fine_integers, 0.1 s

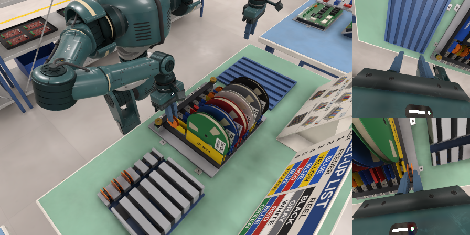R 353 -149 125, 22 -1 -98, -1 -100 0, 11. L 321 363 218, 1 1 -100, 11 -99 -1, 40. Base. Camera 734 -545 757, -44 48 -76, 73 68 1
35281,-14884,12469,31176,-105,3394,1070,32098,36329,21824,-31244,-1669,-145,3987,0,0,0

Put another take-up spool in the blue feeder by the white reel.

34951,-9062,12849,31227,-91,3390,0,32074,36360,21856,-31264,-1670,-154,3987,0,2,0
